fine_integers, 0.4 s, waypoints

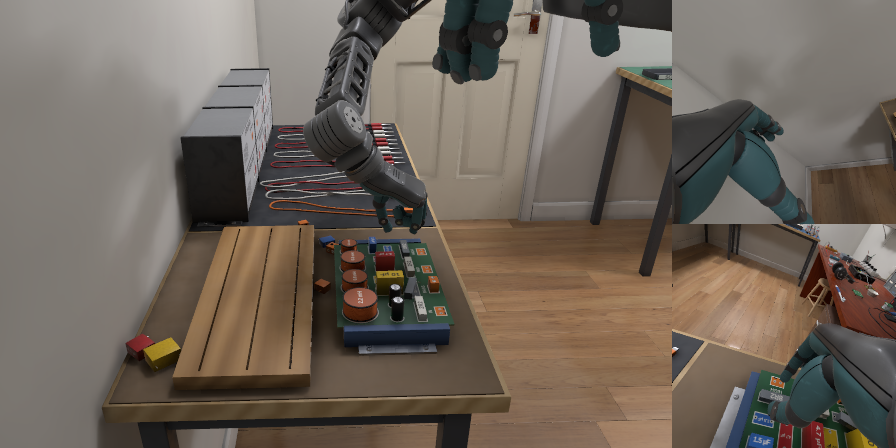R 238 -219 77, -13 -19 -97, -83 56 0, 16, tips 15 25 124, 15 68 126, 7 44 74, -10 41 66. L 449 242 459, 0 0 -100, -100 0 0, 96, tips 15 12 123, 21 -106 124, 4 -106 125, -13 -107 122. Base. Camera 702 497 514, -38 -81 -45, -90 43 -1
23843,-21856,7683,13794,-25802,1595,1643,1506,2463,12407,1484,6830,12555,666,4382,7408,-976,4054,6649,44877,24239,45938,22209,-22213,11,9600,1512,1203,12308,2107,-10567,12423,401,-10621,12529,-1250,-10690,12154,0,0,0

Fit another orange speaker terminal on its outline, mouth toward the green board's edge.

25813,-23923,7651,7362,-28418,1153,1645,1523,2447,12403,1462,6863,12556,662,4377,7412,-975,4054,6660,44867,24248,45930,22213,-22213,0,9600,1512,1203,12308,2107,-10567,12423,401,-10621,12530,-1250,-10690,12154,5,7,2
